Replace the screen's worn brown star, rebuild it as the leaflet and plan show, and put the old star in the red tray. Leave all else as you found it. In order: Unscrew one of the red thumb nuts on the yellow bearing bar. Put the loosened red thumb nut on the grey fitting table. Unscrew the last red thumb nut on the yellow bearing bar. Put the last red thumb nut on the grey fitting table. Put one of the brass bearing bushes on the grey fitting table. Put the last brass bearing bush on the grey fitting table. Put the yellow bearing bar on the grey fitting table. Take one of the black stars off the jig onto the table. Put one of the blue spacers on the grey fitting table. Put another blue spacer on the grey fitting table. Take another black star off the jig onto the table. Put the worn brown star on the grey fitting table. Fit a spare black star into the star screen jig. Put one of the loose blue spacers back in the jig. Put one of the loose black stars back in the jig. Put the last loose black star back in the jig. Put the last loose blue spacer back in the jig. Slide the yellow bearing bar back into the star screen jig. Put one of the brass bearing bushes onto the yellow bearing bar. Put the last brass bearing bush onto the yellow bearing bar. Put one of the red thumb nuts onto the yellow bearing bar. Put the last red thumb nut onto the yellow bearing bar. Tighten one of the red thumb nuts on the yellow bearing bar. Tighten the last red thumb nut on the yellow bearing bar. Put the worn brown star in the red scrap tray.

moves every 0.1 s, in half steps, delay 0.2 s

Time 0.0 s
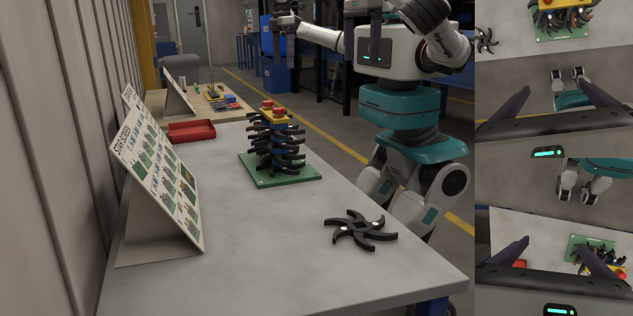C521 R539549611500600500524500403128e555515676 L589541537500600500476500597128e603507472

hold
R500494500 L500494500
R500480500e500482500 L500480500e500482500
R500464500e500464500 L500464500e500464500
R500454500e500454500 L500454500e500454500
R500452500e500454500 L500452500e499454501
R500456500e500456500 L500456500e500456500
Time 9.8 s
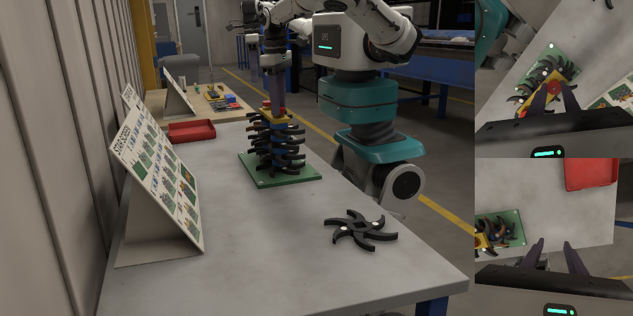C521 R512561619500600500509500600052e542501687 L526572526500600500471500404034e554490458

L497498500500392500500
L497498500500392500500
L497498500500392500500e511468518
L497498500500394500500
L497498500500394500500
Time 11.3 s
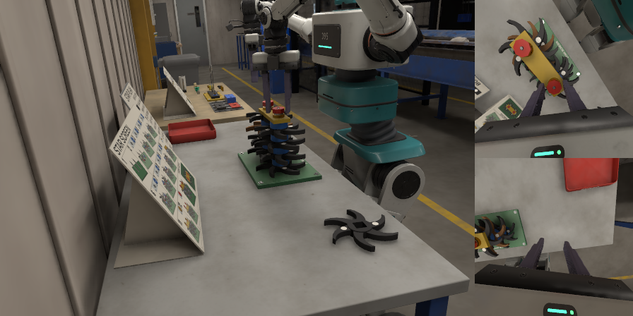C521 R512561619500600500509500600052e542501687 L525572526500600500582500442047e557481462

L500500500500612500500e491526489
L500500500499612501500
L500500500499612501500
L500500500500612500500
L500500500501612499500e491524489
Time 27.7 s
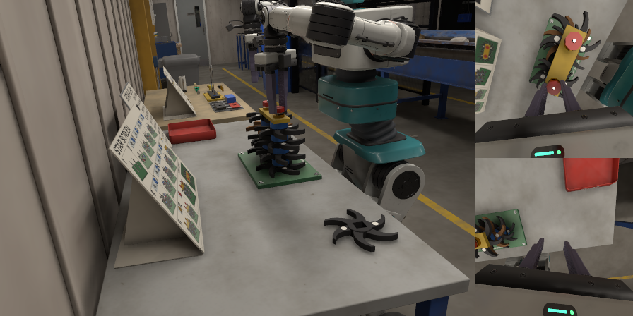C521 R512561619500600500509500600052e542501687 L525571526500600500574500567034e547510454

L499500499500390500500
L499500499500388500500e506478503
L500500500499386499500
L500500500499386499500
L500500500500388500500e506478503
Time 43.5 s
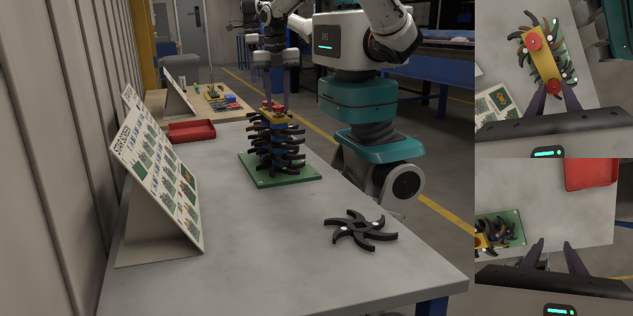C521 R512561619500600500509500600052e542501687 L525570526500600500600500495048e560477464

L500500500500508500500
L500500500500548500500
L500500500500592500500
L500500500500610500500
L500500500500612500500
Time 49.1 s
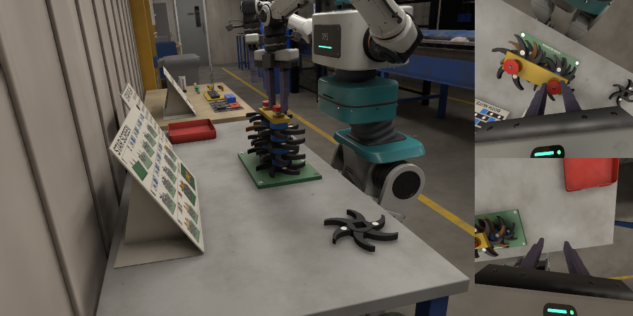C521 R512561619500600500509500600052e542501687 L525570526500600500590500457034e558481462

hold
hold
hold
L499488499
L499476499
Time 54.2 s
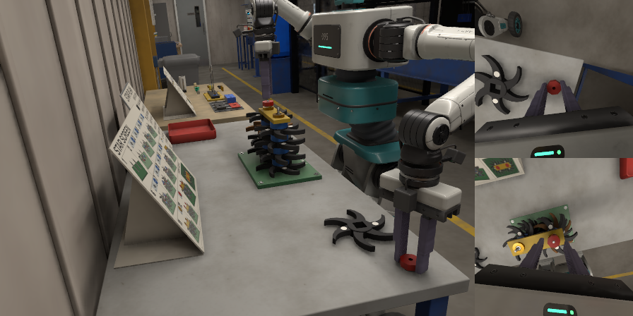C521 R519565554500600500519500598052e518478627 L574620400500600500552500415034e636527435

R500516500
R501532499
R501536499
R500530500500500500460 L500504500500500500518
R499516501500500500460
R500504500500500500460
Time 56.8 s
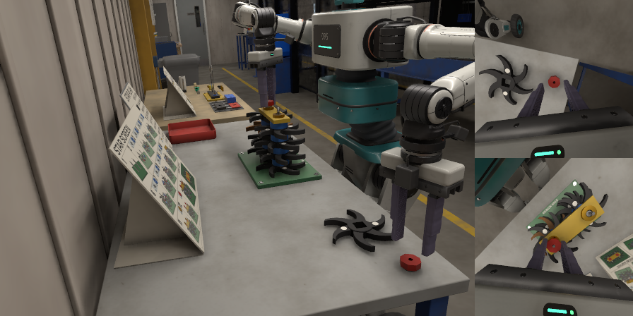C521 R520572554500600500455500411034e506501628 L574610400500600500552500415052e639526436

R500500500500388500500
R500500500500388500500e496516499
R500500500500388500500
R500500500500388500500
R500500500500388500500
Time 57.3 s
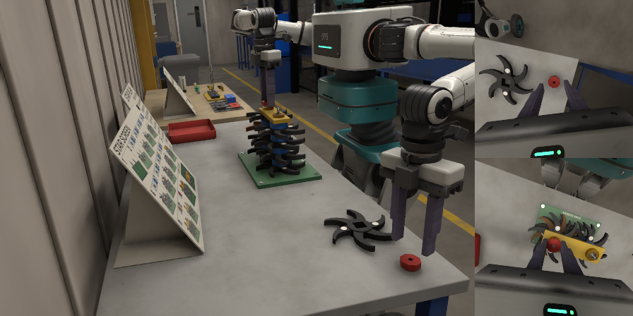C521 R520572554500600500555500417034e504507627 L574610400500600500552500415052e639526436

R500500500500396500514
R500500500500436500513e499504501
R500500500500478500500
hold
hold
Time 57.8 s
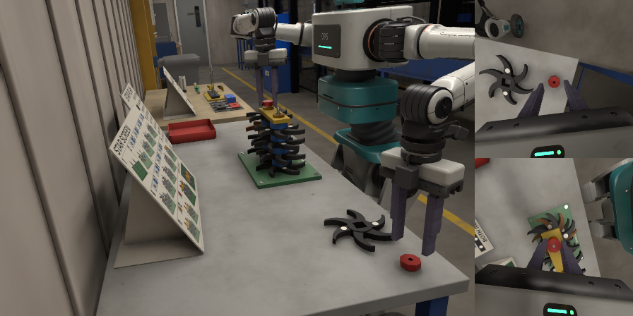C521 R520572554500600500596500473042e503510627 L574610400500600500552500415052e639526436

hold
R500500500500508500500
R500500500500546500500
R500500500500588500500
R500500500500608500500
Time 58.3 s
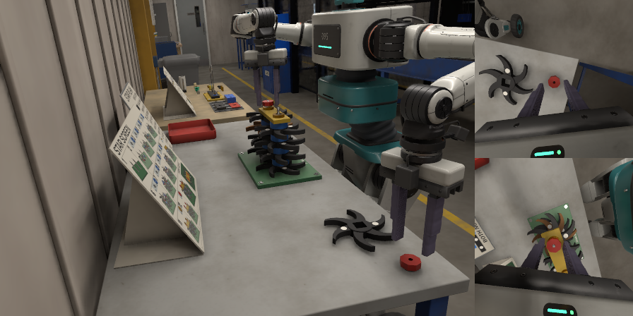C521 R520572554500600500587500451047e503510627 L574610400500600500552500415052e639526436

R500500500500612500500e506478503
R500500500500612500500
R500498500500612500500
R500500500500612500500
R500500500500612500500e507474504
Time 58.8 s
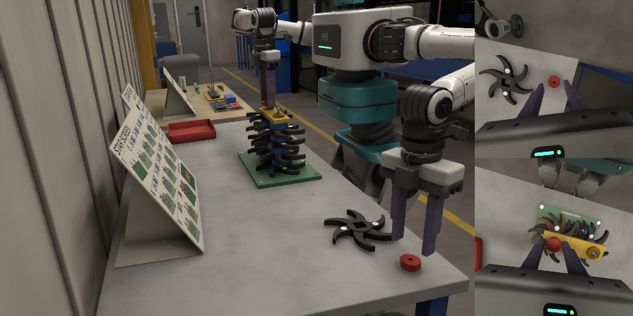C521 R520572554500600500511500401047e505505627 L574610400500600500552500415052e639527436

R500500500500612500500
R500498500499612501500
R500500500499612501500
R500500500500612500500
R500500500500612500500e511470499
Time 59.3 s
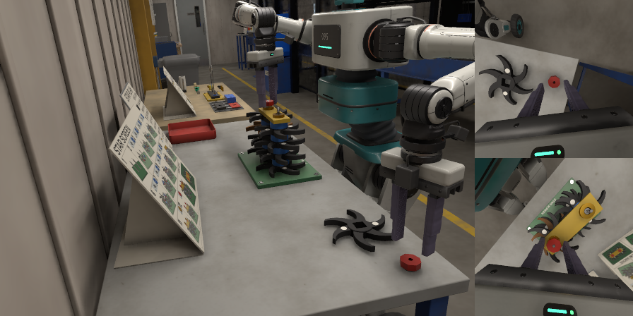C521 R520572554500600500419500442047e507499628 L574610400500600500552500415052e639527436

R500500500500612500500
R500500500500612500500
R500500500499612501500
R500500500499612501500e517468499
R501500501500610500500
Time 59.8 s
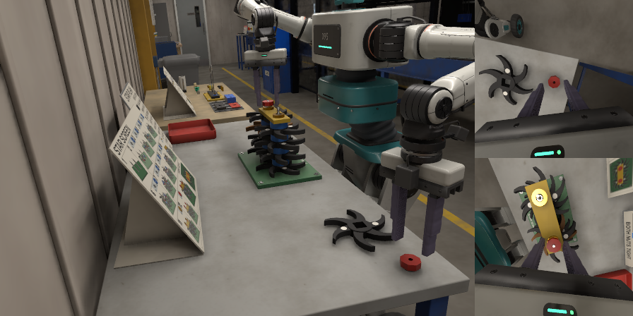C521 R519572554500600500410500543047e510491627 L574610400500600500552500415052e639526436

R500498500500610500500
R499498499500612500500
R500500500500612500500e522462493
R500500500500612500500
R500500500500612500500
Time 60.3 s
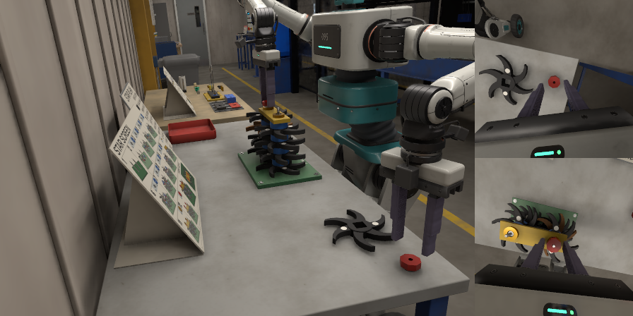C521 R520572554500600500503500600047e515482625 L574609400500600500552500415052e639526436

R500500500500612500500
R500500500500612500500
R501500501500604500460
R500500500500564500460
R500500500501522501460
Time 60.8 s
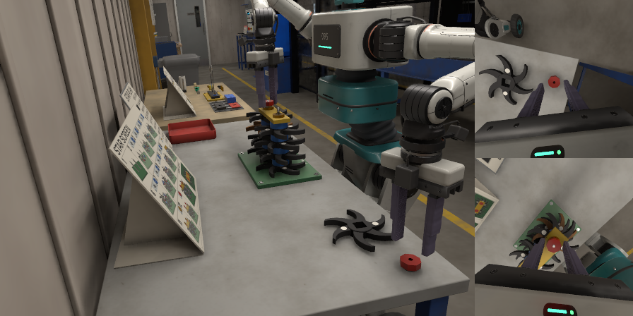C521 R520572554500600500585500552047e522473622 L574610400500600500552500415052e639526436

R500500500500502500460
hold
hold
hold
hold
R500500500500454500500 L500500500500532500505e501506501
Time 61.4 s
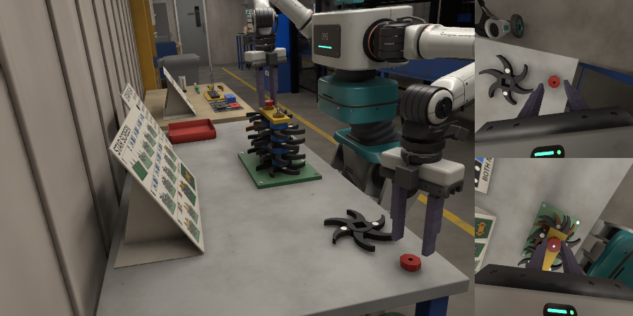C521 R520572554500600500587500549034e523472622 L574610400500600500552500415052e639526436

R500500500500406500500 L500500500500564500500
R500500500500388500500 L500500500500576500500
R500500500500388500500e477530511 L500500500500578500500
R500500500500388500500 L500500500500578500497
R500500500500388500500 L500500500500572500500e496504499
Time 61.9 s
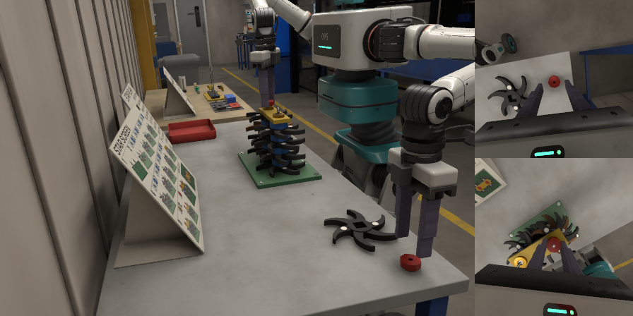C521 R520572554500600500529500596034e517479625 L574610400500600500502500400057e639527436

R500500500500388500500 L500500500501544499500
R500500500500388500500
R500500500500390500500
R500500500500390500500
R500500500500388500500e488526505
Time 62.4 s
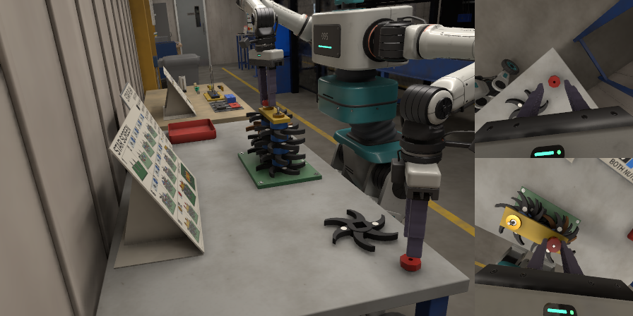C521 R520572554500600500431500572034e511489627 L574610400500600500468500405054e638527436

R500500500500388500500
R500500500500388500500
R500500500500388500500
R500500500500388500500e490522502
R500500500500388500500
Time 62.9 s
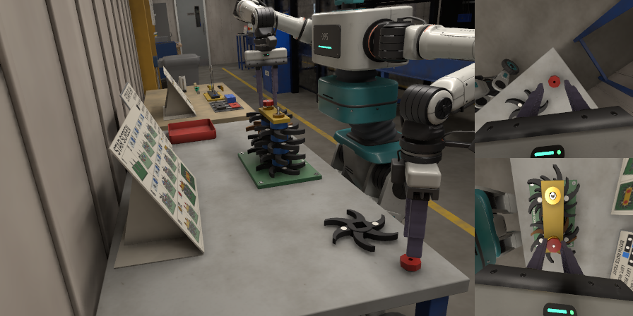C521 R520572554500600500403500476034e507497628 L574610400500600500469500405054e638527436

R500500500500388500500 L500500500
R500500500500388500500
R500500500500388500500
R500500500500388500500e496518499
R500500500500388500500
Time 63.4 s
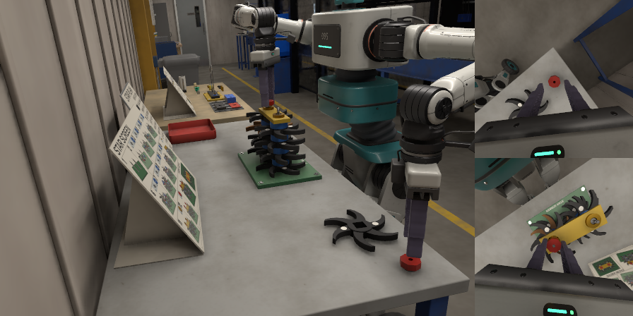C521 R520572554500600500484500401034e505504628 L574610400500600500469500405054e638527436

R500500500500388500500
R500500500500388500500
R500500500500388500500e496516499
R500500500500388500500
R500500500500396500514
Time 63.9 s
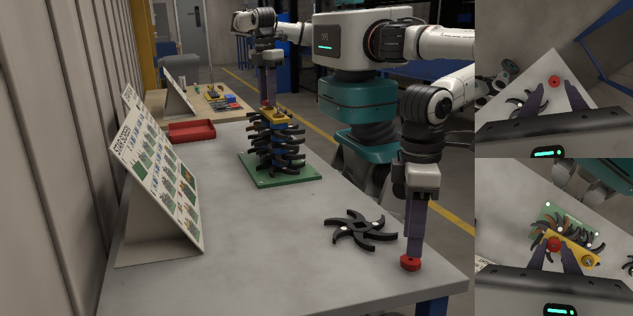C521 R520572554500600500571500430034e504509627 L574609400500600500469500405054e638527436

R500500500500434500513
R500500500500476500500
hold
R500500500500508500500
R501500501500548500500
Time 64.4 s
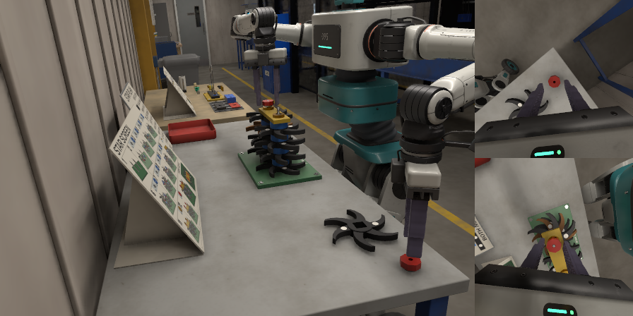C521 R520572554500600500596500473047e503511627 L574610400500600500469500405054e638527436

R501500501500590500500e504480501
R500500500500608500500
R500500500500612500500
R500500500500612500500
R500498500500612500500e506476503
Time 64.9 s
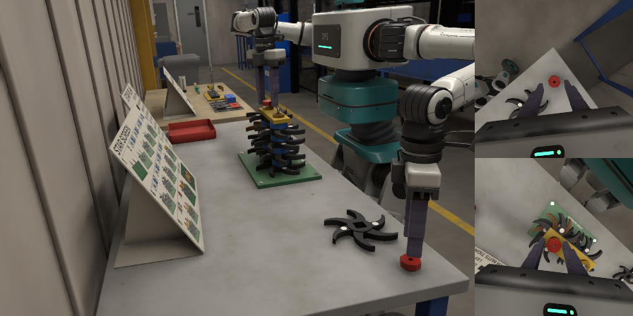C521 R520572554500600500550500414047e504507627 L574610400500600500469500405054e638527436

R500498500500612500500
R500500500500612500500
R500502500499612499500e509476502
R499500499497612500500
R500498500500612500500
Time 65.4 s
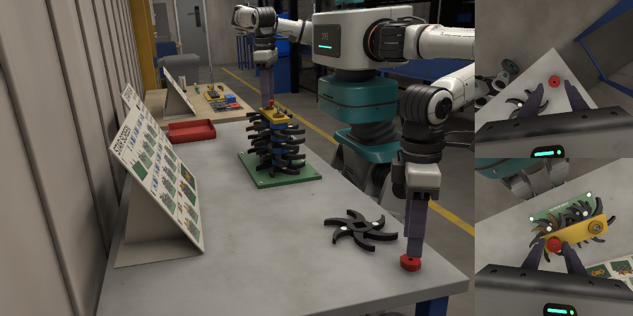C521 R520572554500600500449500414047e506501628 L574610400500600500469500405054e638527436

R500500500500612500500
R500500500500612500500
R501500501500610500500e513470501
R500500500500610500500
R500500500500612500500
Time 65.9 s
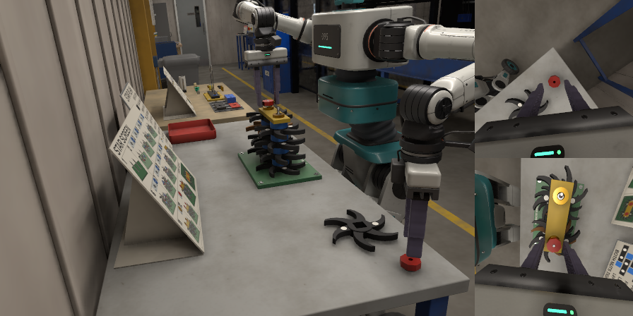C521 R520572554500600500400500501047e508494627 L574610400500600500469500405054e638527436

R500500500499612501500
R500500500499612501500e517466496
R500500500500612500500
R500498500500612500500
R500500500500612500500
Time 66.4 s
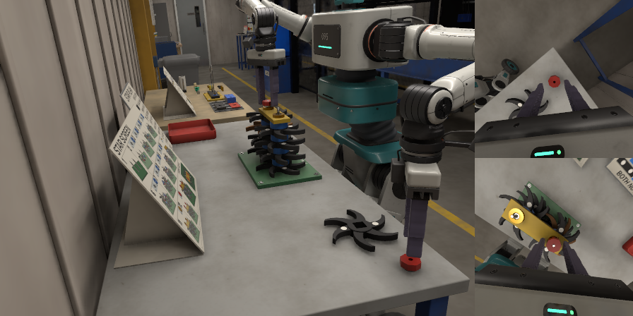C521 R520572554500600500452500588047e512486627 L574609400500600500469500405054e638527436

R500500500500612500500e525464490
R500500500500612500500
R500498500500610500500
R500500500500610500500
R500500500500604500460
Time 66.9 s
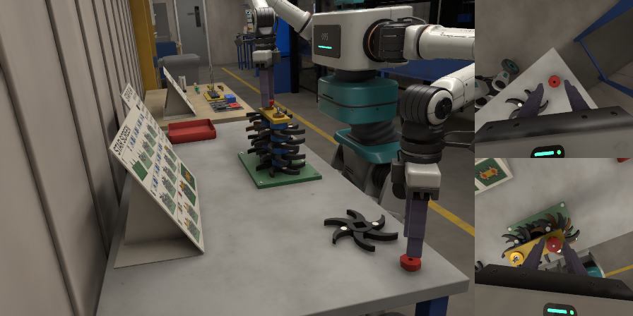C521 R520572554500600500562500579047e519477624 L574610400500600500469500405054e638527436

R500500500500566500460
R500500500500522500460
R500500500500502500460
R500500500500500500490
R500500500500500500490
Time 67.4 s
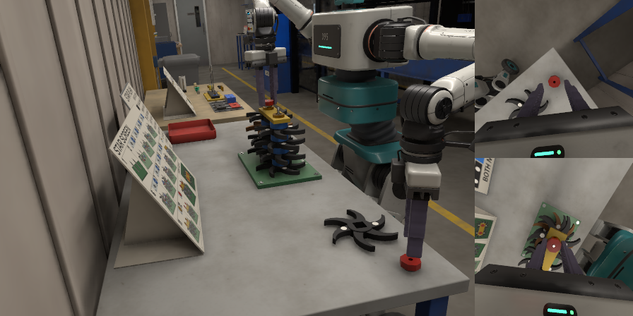C521 R520572554500600500588500548034e522473622 L574610400500600500469500405054e638527436

R500500500500498500490
hold
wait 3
R500500500500454500500
R500500500500406500500
R500500500500390500500
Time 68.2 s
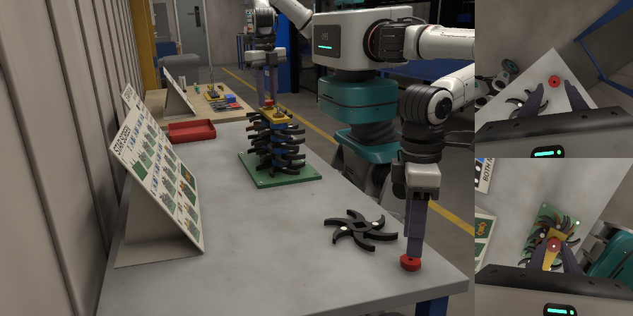C521 R520572554500600500573500568034e521474623 L574610400500600500469500405054e638527436

R500500500500388500500
R500500500500388500500e478530510
R500500500500388500500
R501500501500388500500
R501500501500388500500
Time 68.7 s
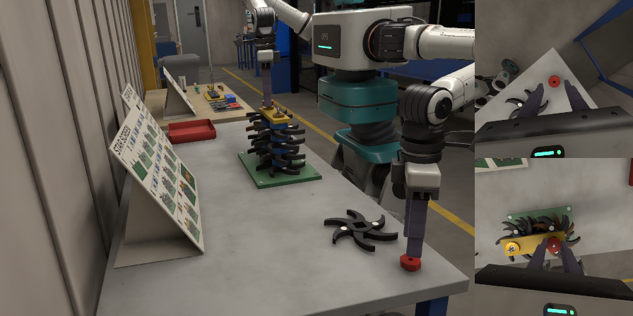C521 R520572554500600500487500599034e514483626 L574610400500600500469500405054e638527436

R501500501500388500500
R501500501500388500500e486526504
R501500501500388500500
R501500501500388500500
R501500501500388500500
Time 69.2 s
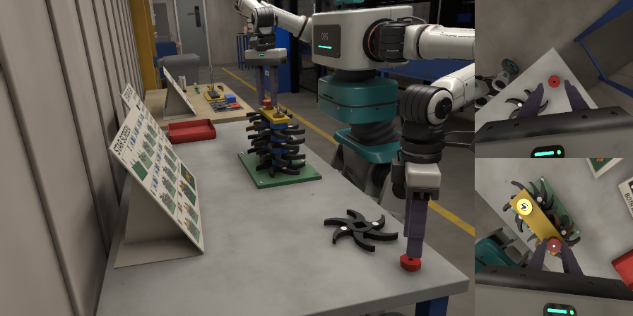C521 R520571554500600500407500537034e509492628 L574610400500600500469500405054e638527436

R501500501500388500500
R500500500500388500500e492520500
R500500500500388500500
R500500500500388500500
R500500500500388500500
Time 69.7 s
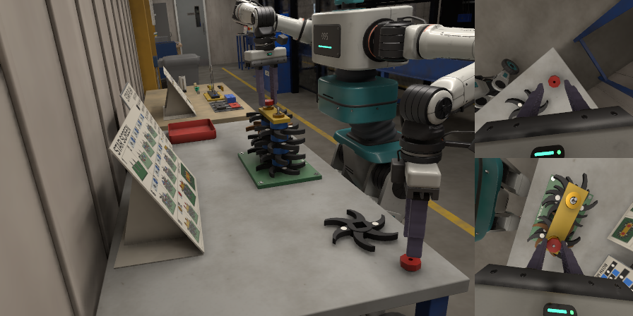C521 R520571554500600500422500438034e506499628 L574609400500600500469500405054e638527436

R500500500500388500500
R500500500500388500500e496518499
R500500500500388500500
R500500500500388500500
R500500500500388500500
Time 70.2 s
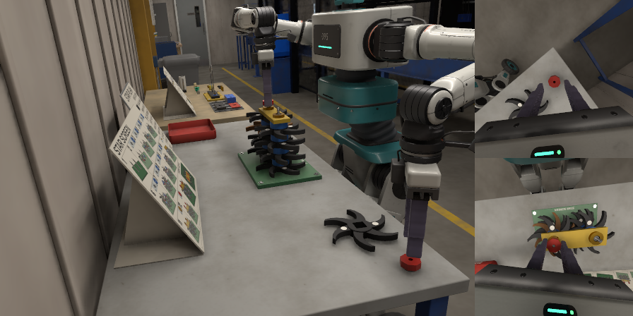C521 R520571554500600500516500401034e504506627 L574610400500600500469500405054e638527436

R500500500500388500500
R500500500500388500500e497512497
R500500500500396500514
R500500500500436500513
R500500500500478500500
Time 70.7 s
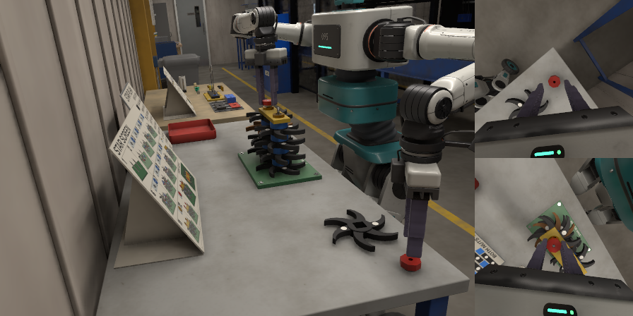C521 R520571554500600500593500463034e503511627 L574609400500600500469500405054e638527436

R500500500500496500500
hold
hold
R500500500500508500500
R500500500500548500500
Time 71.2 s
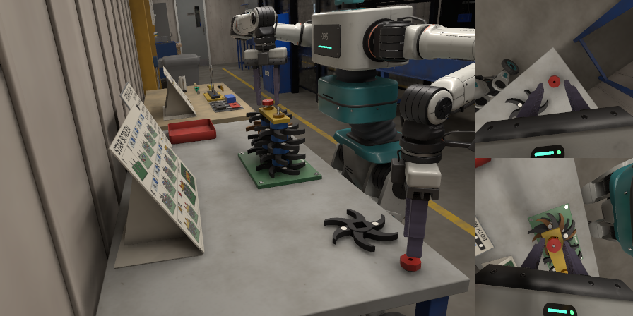C521 R520571554500600500596500473047e503511627 L574610400500600500469500405054e638527436

R500500500500590500500
R500500500500608500500
R500500500500612500500e506476503
R500498500500612500500
R500500500500612500500
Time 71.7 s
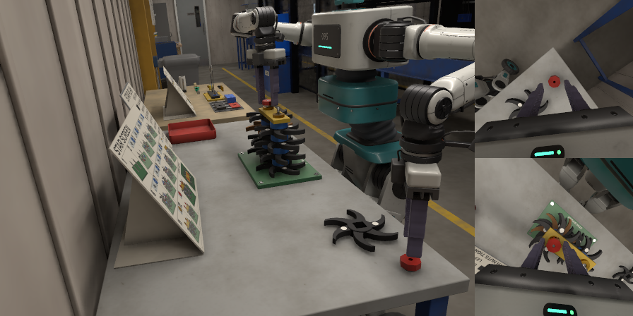C521 R520571554500600500550500414047e504508627 L574610400500600500469500405054e638527436

R500500500500612500500
R500500500500612500500e507474504
R500500500500612500500
R500500500499612501500
R500500500499612501500
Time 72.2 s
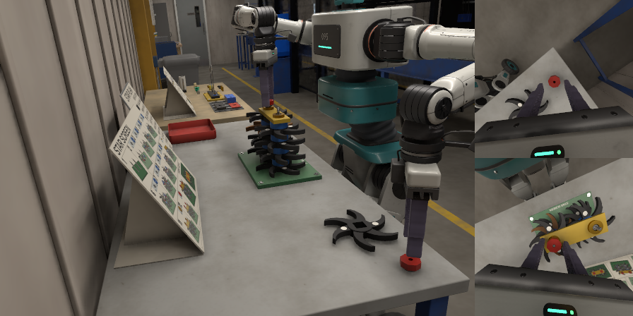C521 R520571554500600501449500414047e506501627 L574609400500600500469500405054e638527436

R500498500500610500500
R500500500499610499500e511472499
R500500500499612499500
R500500500500612500500
R500500500500612500500
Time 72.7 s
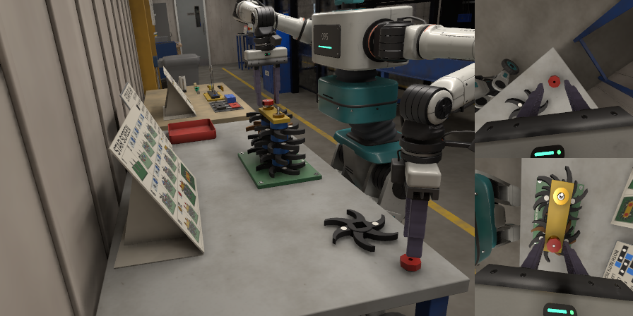C521 R520571554500600500400500501047e508495628 L574610400500600500469500405054e638527436

R500500500500612500500e515468498
R500500500500612500500
R500500500501612501500
R500500500501612501500
R500498500499612501500
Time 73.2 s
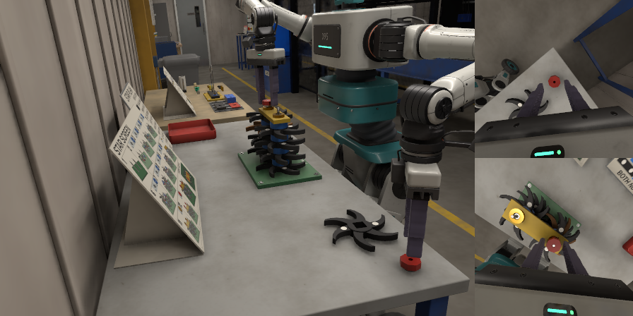C521 R520571554500600501462500592047e512487627 L574610400500600500469500405054e638527436

R500498500499610501500e524464494
R500500500500610500500
R501500499500612500500
R501500499500612500500
R501500501500604500460
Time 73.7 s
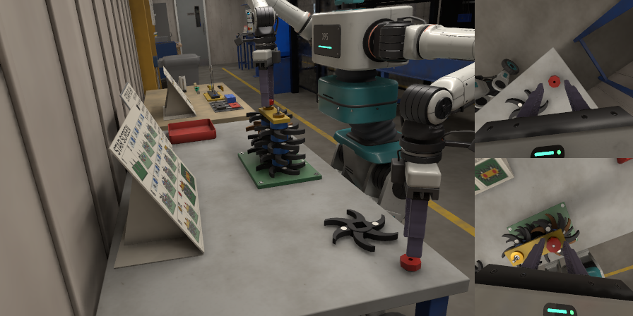C521 R520571554500600500553500585047e518478624 L574610400500600500469500405054e638527436

R500500500500564500460
R500500500500522500460
hold
R499500501500500500460
hold
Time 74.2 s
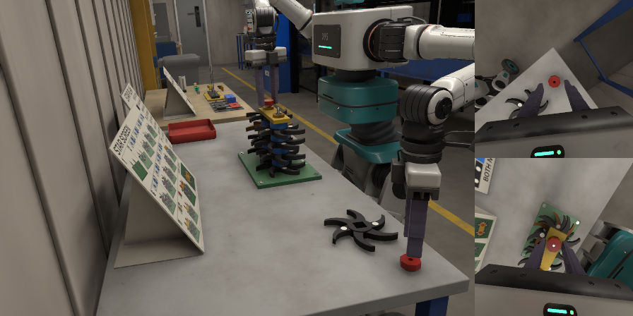C521 R520571554500600500587500549034e522473622 L574610400500600500469500405054e638527436

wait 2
R500500500500454500500
R500500500500406500500e478526513
R500500500500388500500
R500500500500388500500
R500500500500388500500
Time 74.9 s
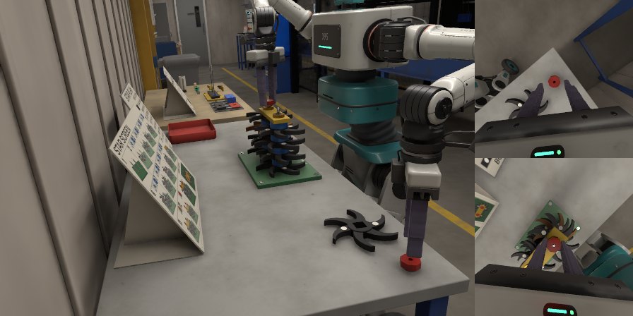C521 R520571554500600500557500582034e518478624 L574610400500600500469500405054e638527436

R500500500500388500500
R500500500500388500500
R500500500500388500500e483528504
R500500500500388500500
R500500500500388500500
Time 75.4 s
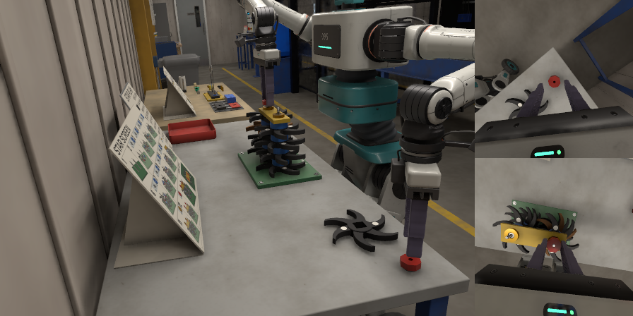C521 R520571554500600500457500590034e512487627 L574609400500600500469500405054e638527436

R500500500500388500500
R500500500501388501500
R500500500501388501500e490522499
R500500500500388500500
R500500500500388500500
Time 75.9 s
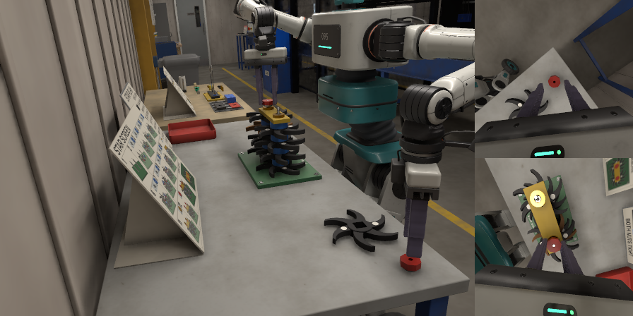C521 R520571554500600500400500496034e508496628 L574610400500600500469500405054e638527436

R500500500500388500500
R500500500500388500500e493522496
R500500500500388500500
R500500500500388500500
R500500500500388500500
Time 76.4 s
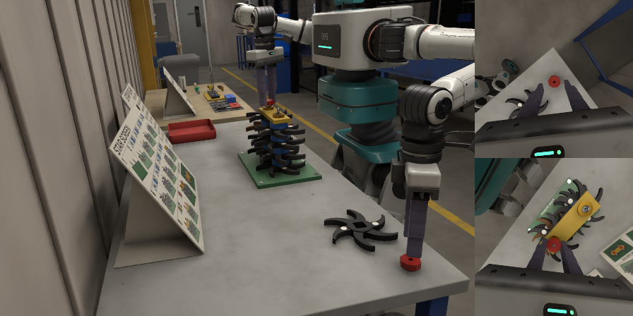C521 R519571554500600500445500416034e505503628 L574610400500600500469500405054e638527436

R501498501500388500500e496516499
R501498501500388500500
R501498501500388500500
R501498501500388500500
R501498501500388500500e497514497
